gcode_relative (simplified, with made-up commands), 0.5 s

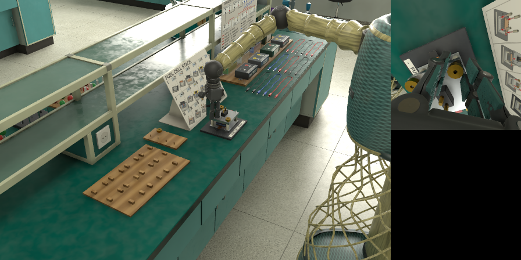R 748 -274 922, 0 0 -100, 45 -89 0, 29. Base. Camera 674 1484 1934, 8 -84 -53, -100 -9 0

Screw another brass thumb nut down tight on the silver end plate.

G91 G1 X-0.7 Y-0.1 Z0.3 A0.3 B-0.2 C-3.2 S17.5
